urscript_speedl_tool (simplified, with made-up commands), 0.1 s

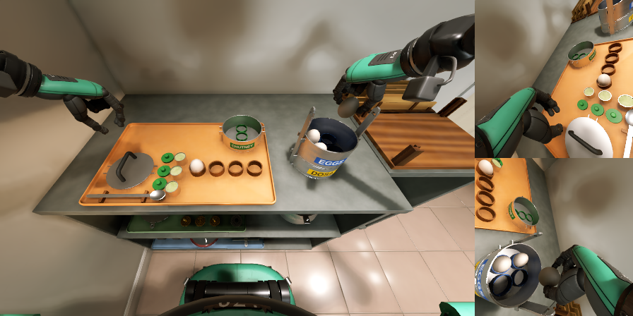R 279 228 346, 28 93 25, -66 0 75, 21, tips 15 22 125, 15 72 125, 6 44 67, -10 42 59, -22 41 54. L -322 265 313, -1 100 0, -57 0 -82, 22, tips 14 -29 125, 24 -65 125, 7 -66 125, -10 -40 66, -22 -39 59. Base. Head 0 42. Camera 1243, 0 79 62, 100 0 0

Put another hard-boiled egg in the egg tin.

right: speedl(in_tool([0.042, -0.002, 0.117, 0.00, 0.00, 0.00]), a=5)
right: rq_move(238)
right: set_thumb([0.000, 0.000, 0.000])
right: set_index([0.000, 0.000, 0.000])
right: set_middle([0.000, 0.000, 0.000])
right: set_ring([0.000, 0.000, 0.000])
right: set_little([0.000, 0.000, 0.000])
left: speedl(in_tool([0.000, 0.000, 0.000, 0.00, 0.00, 0.00]), a=5)
left: rq_move(197)
left: set_thumb([0.000, 0.000, 0.000])
left: set_index([0.000, 0.000, 0.000])
left: set_middle([0.000, 0.000, 0.000])
left: set_ring([0.000, 0.000, 0.000])
left: set_little([0.000, 0.000, 0.000])
set_base([0.000, 0.000, 0.00])
set_head([0.00, 0.00])
